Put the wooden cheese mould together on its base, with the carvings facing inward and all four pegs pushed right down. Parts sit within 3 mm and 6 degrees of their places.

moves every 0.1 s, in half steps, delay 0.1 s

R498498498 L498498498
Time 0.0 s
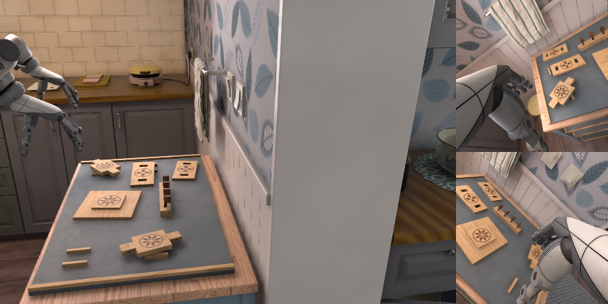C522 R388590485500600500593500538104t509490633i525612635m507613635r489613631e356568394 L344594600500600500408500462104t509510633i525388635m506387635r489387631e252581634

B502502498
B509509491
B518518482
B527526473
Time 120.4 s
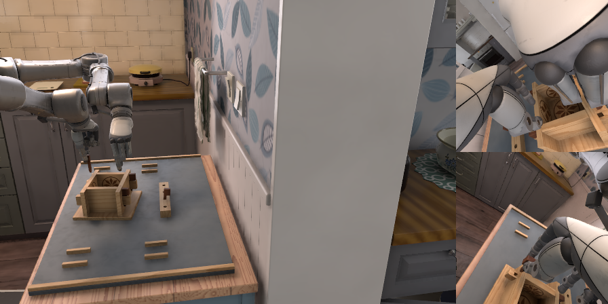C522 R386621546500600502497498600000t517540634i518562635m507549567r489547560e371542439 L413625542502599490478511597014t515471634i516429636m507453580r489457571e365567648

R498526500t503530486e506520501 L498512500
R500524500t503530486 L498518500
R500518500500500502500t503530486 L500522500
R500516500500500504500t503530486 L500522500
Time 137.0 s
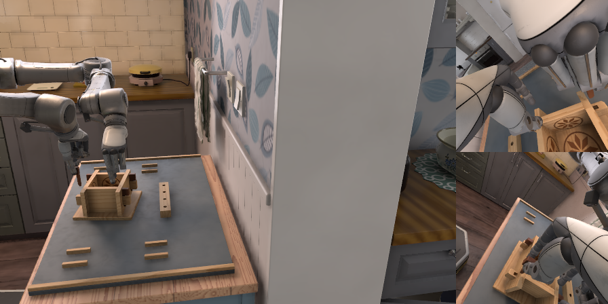C522 R386619520500600500497500600000t517539633i517560635m507548568r489547560e356542418 L414625518502600490478510597014t515471634i516429636m507453580r489457571e374569629

Rt504530487 L500498496
Rt504530486
Rt504530486
Rt504530486
Rt504530486
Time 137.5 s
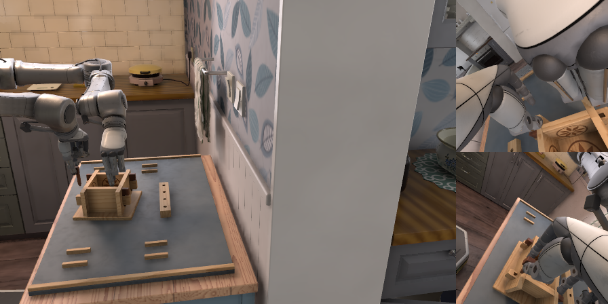C522 R386619520500600500497500600000t517539633i517560635m507548568r489547560e356542418 L414625515502599490478510597014t515471634i516429636m507453580r489457571e375570626

Rt504530486
R498498504t504530487
R499500506t504530487 L497498506
Rt504530486
Rt504530486
Rt504530486
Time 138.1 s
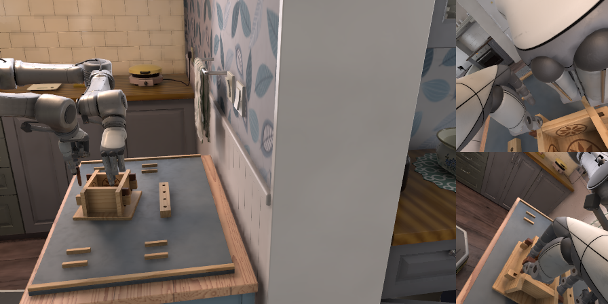C522 R387619520500600500497500600000t517539633i517560635m507548568r489547560e357542418 L414625516502599490478510597014t515471634i516429636m507453580r489457571e375570627

Rt504530486
Rt504530486
R498502502502500500500t504530486
R498506500504500500500t504530486
R498512500508500499500t504530486
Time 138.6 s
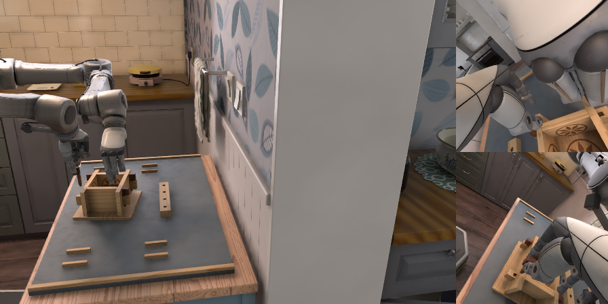C522 R387620520500600501497499600000t517539633i517560635m507548568r489547560e357543418 L414625516502599490478510597014t515471634i516429636m507453580r489457571e375570627

R498518500508500499500t504530486 L498500500
R498524500506500499500t504530486 L498504500
R498526500504500500500t504530486i506472486 L498510500e500502498
R498526500t504530486 L496516502
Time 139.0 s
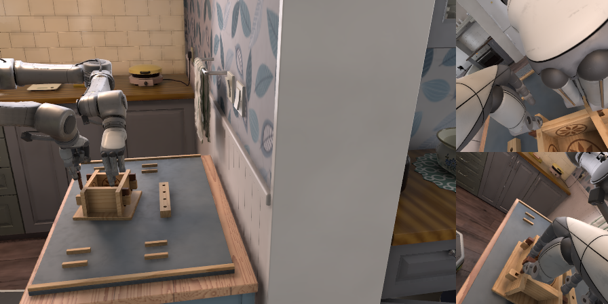C522 R387624520500600506497494600000t517539633i517560635m507548568r489547560e356546417 L414626516502599490478510597014t515471634i516429636m507453580r489457571e375570627

R500522502t504530486 L496520502
R500518502500500502500t504530487 L496522500
R498514502500500504500t504530487 L498520500
R498514502500500504500t504530487 L498514500
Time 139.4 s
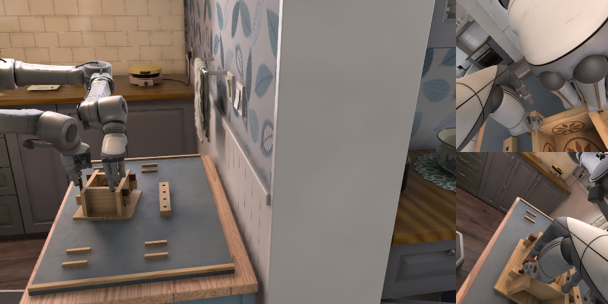C522 R387628520499600507497493600000t517539633i517560635m507548568r489547560e357549417 L414630516502599490478510597014t515471634i516429636m507453580r489457571e375572626

R500516502500500504500t504530487 L498512502
R502516502t504530487
R502516500498500502500t504529487
Rt504529487
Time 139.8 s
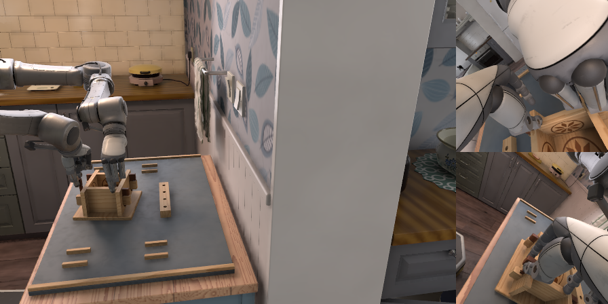C522 R387629520497600507497493600000t517539633i517561635m507548568r489547560e358550417 L414631516503599490478510597013t515470634i516429636m507453580r489457571e375572626

Rt504529487
Rt504529487
Rt504529487
R500512500t504529487
Rt504529487 Lt500502501
R500510500t504529487
R500508500t504529487
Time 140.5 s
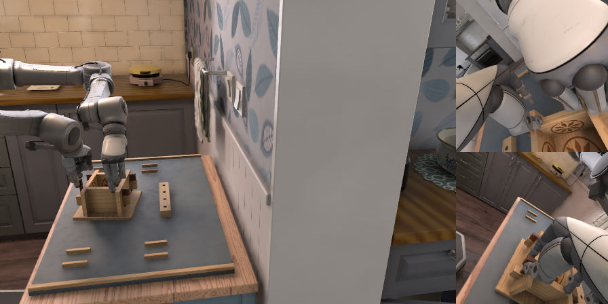C522 R387630520497600507497493600000t517539633i517561635m507548568r489547560e358551418 L414631516502600490478510597013t515470634i516429636m507453580r489457571e375572626

R500506500500500502500t502520493i503481492 Lt500503500
R500502500t501505499i501495499
R500500500t500499500i500501500
R500498500
R498498500t500500499
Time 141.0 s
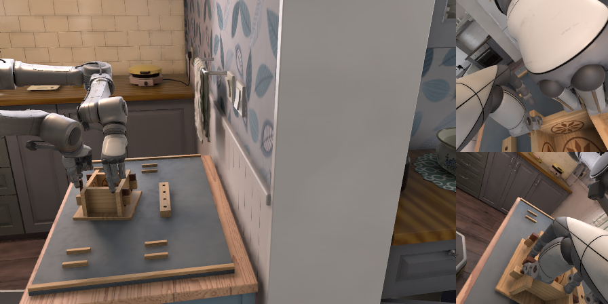C522 R387630520496600507497493600001t517538634i517562636m507548568r489547560e358551418 L414631516502600490478510597013t515470634i516429636m507453580r489457571e375572626

R498496500t500499500i500500499 Lt499503501
R498492500t500497500i500503500
R500482502498500498500t499496500i499504500 Lt499503502
R500472502t500498500
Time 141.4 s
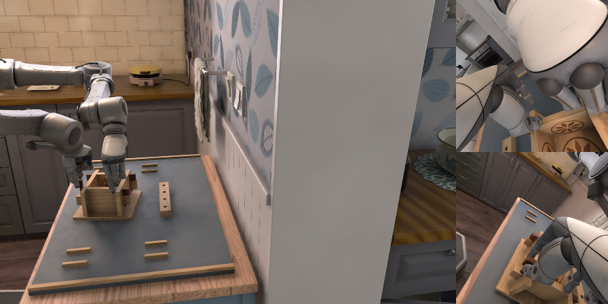C522 R387629520496600507497493600004t516536633i517564635m507548568r489547560e358551417 L414631516502600490478510597013t515470634i516429636m507453580r489457571e375572626

R500466504494500497500t500499500m500499505r500498505e501472508
R503468506491500495500i500501500r500497507
R503478506491500495500t500499501i500501500m499499508r500497507
R502488504494500497500r500499506
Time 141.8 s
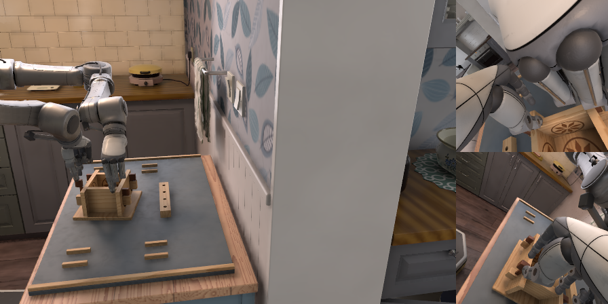C522 R388623520499600503497497600008t516534633i516568635m507547572r489545565e358545418 L414631516502600490478510597013t515470635i516429636m507453580r489457571e375572626

Rm500501504
Rm500500502 Lt499504500
Rm500500502r500500501
Rm500500502
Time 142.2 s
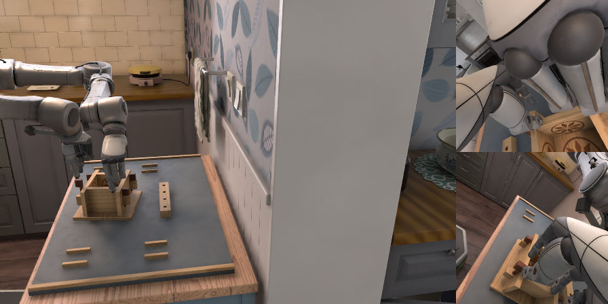C522 R388622521500600500497500600009t516532634i517569635m507547578r489544570e358544419 L414631516502600490478510597013t515470634i516429636m507453580r489457571e375572626

Rm500500502
Rt500501500
Rt501505500i500496500
Rt501505500
Rt501505500i501495500
Rt501505500i501495500
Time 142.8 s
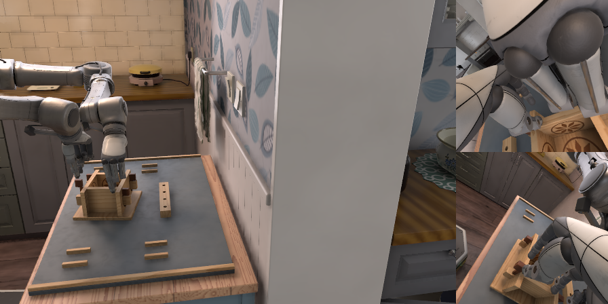C522 R388622521500600500497500600004t516536634i517566635m507547580r489544571e358544419 L414631516502600490478510597013t515470634i516429636m507453580r489457571e375572626

Rt501504500i501495500
Rt501504500i500495500
Rt501504500i500495500
Rt500504500i500495500 Lt499504501
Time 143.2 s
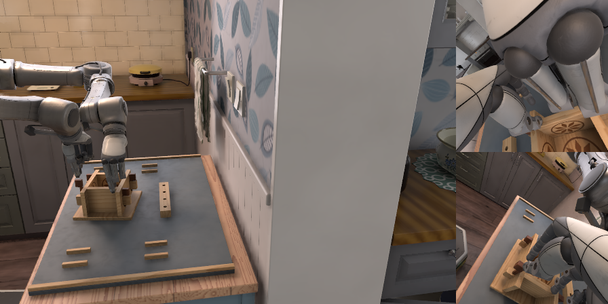C522 R388622521500600500497500600000t517542634i518560636m507547580r489544571e358544419 L414631516502600490478510597013t515470634i516429636m507453580r489457571e375572626

Rt500505498i501495498
R498502502t502516494i503483493m500500498r500500498
R500506502t502515494i503485494m500500496r500500497
R500512502t500505499i501494499r500500497
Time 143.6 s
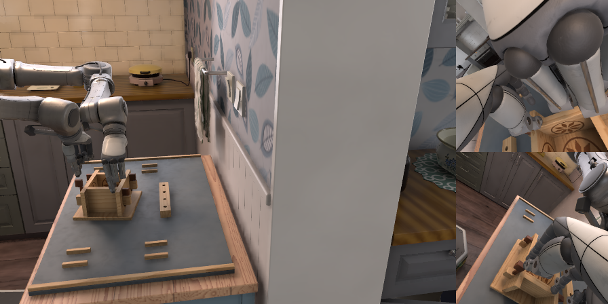C522 R388622521500600500497500600000t518545634i518556635m507547579r489544570e358544419 L414631516502600490478510597013t515470634i516429636m507453580r489457571e375572626

R500516500t501503499i501497499m500500497r500500497
R500518500m500500497r500500497
R500518500r500501497
R498520500t501504499i499500500m500500501r500501500
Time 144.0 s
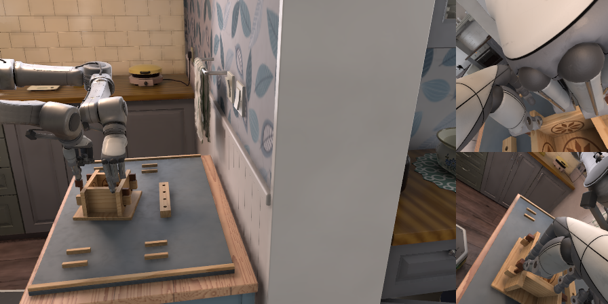C522 R389625521500600500497500600000t517542635i519554635m507547574r489544566e359546420 L414631516502600490478510597013t515470634i516429636m507453580r489457571e375572626

R498526498t502510497i501495498m500500503r500500503
R498534498t503516495i502489495m500500502r500500502
R500542498t504519494i503484494m500501499r500500499
R500542498t502516495i501488495m500501498 Lt499504502
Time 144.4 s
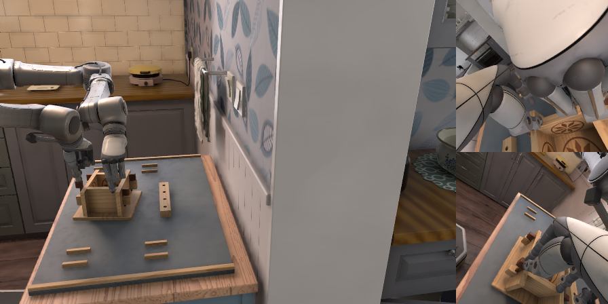C522 R389627521501600501497499600000t517543634i519554635m507547576r489544567e359547420 L414631516503599490478510597013t515470634i516429636m507453580r489457571e375573626

R498542498t505535483i502469482e509518505
R498540498t502517494i496486494m500500498r500501498
R500536498t504534484i505468482m500500497r500501497
R500534498t504534484m500500497 Lt499505500
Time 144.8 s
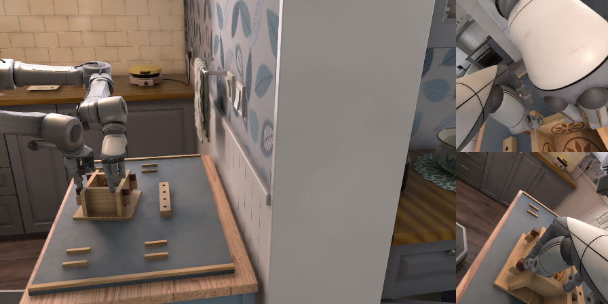C522 R389632521500600501497499600000t518545634i519554635m507548574r489545565e360550420 L414630516503599490478510597013t515470635i516429636m507453580r489457571e375572626

R498534496t504534484m500500497r500501497
Rt504534483m500500497
Rt504534483m500501497
Rt504534483
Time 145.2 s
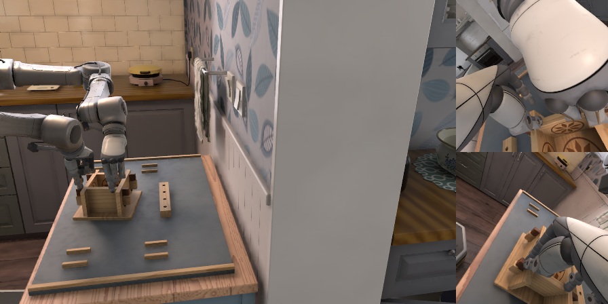C522 R389633520501600501497499600000t518545634i519554635m507548570r489546561e361550420 L414631516503599490478510597013t515470634i516429636m507453580r489457571e375573626

Rt504534483
Rt504534483
Rt504534483 Lt499505501
R498532498t504534483
R498528498t504534483 Lt499506501
R498516498t504534483 L498510502
R498504500t504534483 L498506502
R496488500t504534483 L498498504
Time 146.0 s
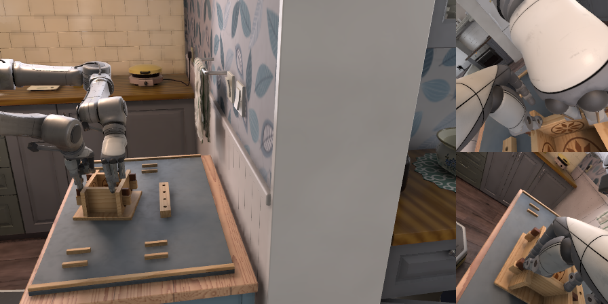C522 R389633520500600500497500600000t518545634i519554635m507549568r489546561e361550420 L414631515503599490478510597013t515470634i516429636m507453580r489457571e375573626

R496474502t504534483 L497486506
R496468502t502521492i503481492m500500501 L494472519t499508500i500496500
R494474503t502521492m500499502r500500501 L489462535500498500500i500493500
R494484503t502516495i502486495m500499503r500499502 L488462561504494500500t500502499
